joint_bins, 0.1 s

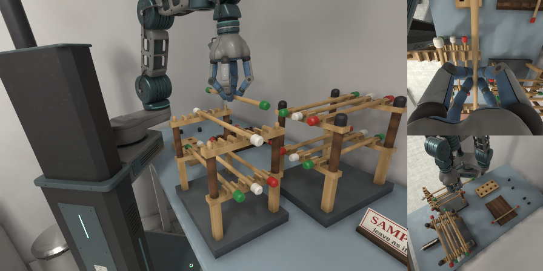R joints 25 93 12 84 -1 84 -21, 34 -404 312, 0 0 -100, -11 -99 0, 15, tips 0 -17 156, 17 0 157, 0 17 157, -16 0 157. Torso joints 590. Base. Camera -566 -477 431, 89 25 -37, 23 -97 -10

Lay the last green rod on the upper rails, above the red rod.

135 129 135 121 128 128 121 1 128 128 128 128 128 128 128 128 128 128 128 128 129 128 128 128
